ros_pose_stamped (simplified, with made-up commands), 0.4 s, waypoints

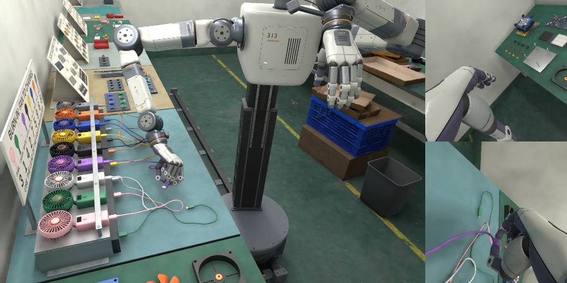R 449 -406 75, 55 -21 -81, 39 92 3, 4, tips 18 34 106, 18 61 107, 6 45 62, -10 43 56, -22 42 51. L 607 -16 498, 0 0 -100, -100 0 0, 96, tips 15 12 123, 21 -106 124, 4 -106 125, -13 -107 122, -28 -104 102. Base. Camera 1285 -321 791, -84 6 -54, 4 100 5
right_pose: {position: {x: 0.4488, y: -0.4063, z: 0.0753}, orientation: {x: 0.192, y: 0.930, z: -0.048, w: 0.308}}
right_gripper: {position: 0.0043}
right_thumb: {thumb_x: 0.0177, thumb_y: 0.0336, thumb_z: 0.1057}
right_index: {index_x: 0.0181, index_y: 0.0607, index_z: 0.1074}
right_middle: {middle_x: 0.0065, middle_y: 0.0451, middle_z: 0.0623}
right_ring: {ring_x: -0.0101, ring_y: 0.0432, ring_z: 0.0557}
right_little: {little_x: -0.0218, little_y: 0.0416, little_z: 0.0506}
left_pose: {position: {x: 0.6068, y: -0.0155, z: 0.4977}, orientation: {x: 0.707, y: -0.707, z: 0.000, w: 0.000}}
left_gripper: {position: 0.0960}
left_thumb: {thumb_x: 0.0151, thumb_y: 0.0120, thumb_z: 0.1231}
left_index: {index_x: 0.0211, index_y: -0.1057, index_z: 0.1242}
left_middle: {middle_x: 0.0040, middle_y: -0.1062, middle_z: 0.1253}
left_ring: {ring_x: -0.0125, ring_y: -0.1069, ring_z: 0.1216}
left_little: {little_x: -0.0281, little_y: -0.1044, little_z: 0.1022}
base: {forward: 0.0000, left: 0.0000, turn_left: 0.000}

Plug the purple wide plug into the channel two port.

right_pose: {position: {x: 0.4763, y: -0.4374, z: 0.0661}, orientation: {x: 0.381, y: 0.870, z: -0.107, w: 0.294}}
right_gripper: {position: 0.0000}
right_thumb: {thumb_x: 0.0177, thumb_y: 0.0396, thumb_z: 0.1032}
right_index: {index_x: 0.0201, index_y: 0.0527, index_z: 0.1029}
right_middle: {middle_x: 0.0065, middle_y: 0.0443, middle_z: 0.0630}
right_ring: {ring_x: -0.0102, ring_y: 0.0429, ring_z: 0.0555}
right_little: {little_x: -0.0211, little_y: 0.0407, little_z: 0.0513}
left_pose: {position: {x: 0.6069, y: -0.0155, z: 0.4974}, orientation: {x: 0.707, y: -0.707, z: 0.000, w: 0.000}}
